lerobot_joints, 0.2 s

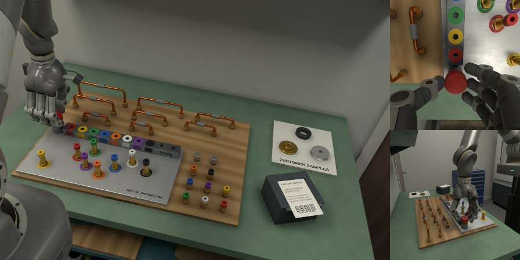R joints -9 48 19 100 -35 42 -149, 569 227 88, 0 0 -100, -100 -1 0, 38, tips 0 -30 176, 30 25 177, 0 31 178, -30 25 177. Torso joints 926. Base. Camera -120 -318 758, 75 13 -65, 26 -96 9
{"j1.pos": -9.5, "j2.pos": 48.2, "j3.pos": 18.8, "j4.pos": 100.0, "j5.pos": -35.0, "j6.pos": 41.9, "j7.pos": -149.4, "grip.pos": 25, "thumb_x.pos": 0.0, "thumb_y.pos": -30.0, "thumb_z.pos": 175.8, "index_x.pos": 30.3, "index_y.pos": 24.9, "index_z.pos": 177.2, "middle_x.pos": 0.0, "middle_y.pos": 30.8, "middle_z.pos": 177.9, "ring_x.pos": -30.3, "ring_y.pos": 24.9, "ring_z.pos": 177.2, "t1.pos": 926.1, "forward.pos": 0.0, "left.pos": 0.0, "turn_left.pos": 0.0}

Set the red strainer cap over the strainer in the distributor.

{"j1.pos": -9.7, "j2.pos": 48.9, "j3.pos": 18.5, "j4.pos": 99.9, "j5.pos": -35.2, "j6.pos": 41.1, "j7.pos": -148.9, "grip.pos": 15, "thumb_x.pos": 0.0, "thumb_y.pos": -21.6, "thumb_z.pos": 174.0, "index_x.pos": 30.3, "index_y.pos": 23.2, "index_z.pos": 177.2, "middle_x.pos": 0.0, "middle_y.pos": 21.8, "middle_z.pos": 175.9, "ring_x.pos": -30.3, "ring_y.pos": 23.2, "ring_z.pos": 177.2, "t1.pos": 926.1, "forward.pos": 0.0, "left.pos": 0.0, "turn_left.pos": 0.0}
